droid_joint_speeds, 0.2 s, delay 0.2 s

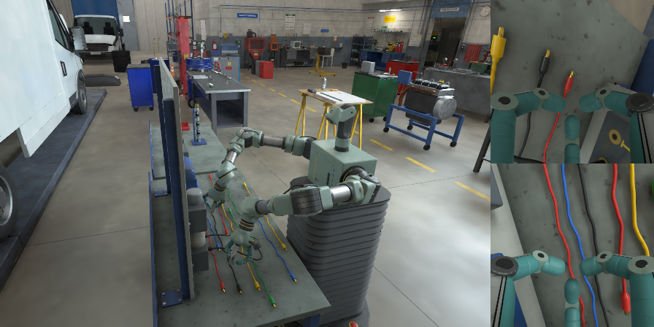R joints 99 33 -119 94 -131 85 86, 590 -257 93, 27 -25 -93, -66 65 -37, 20, tips 0 -18 131, 15 9 130, -15 9 130. L joints 105 24 -126 101 -135 82 112, 587 191 111, 40 27 -87, 53 71 46, 19, tips 0 18 131, 15 -8 130, -15 -9 130. Torso joints 308. Base. Camera 821 1081 973, -27 -87 -42, -96 29 1

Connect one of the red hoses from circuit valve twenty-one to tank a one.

[-0.24, 0.13, 0.14, -0.89, 0.34, -0.02, -0.20, 0.84, 0.000, -0.038, 0.024, 0.053, 0.032, 0.040, -0.058, 0.030, 0.040, -0.36, -0.46, 0.07, -1.19, 0.46, 0.34, -0.19, 0.84, 0.000, -0.005, 0.000, 0.000, 0.000, 0.000, 0.000, 0.000, 0.000, 0.000, 0.000, 0.000, 0.00]
